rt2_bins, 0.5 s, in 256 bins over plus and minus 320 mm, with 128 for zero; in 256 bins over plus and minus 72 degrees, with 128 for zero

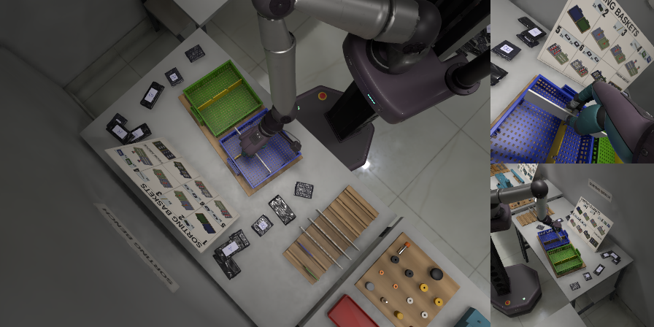R 479 29 873, 0 0 -100, 99 15 0, 0, tips 15 39 124, 23 52 126, 7 53 125, -10 42 56, -22 42 51. Base. Camera 607 217 1972, -7 -15 -99, -89 45 0

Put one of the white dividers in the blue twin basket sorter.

0 128 128 127 123 122 124 255 128 128 128 128 128 128 128 128 128 128 128 128 128 128 128 128 128 128
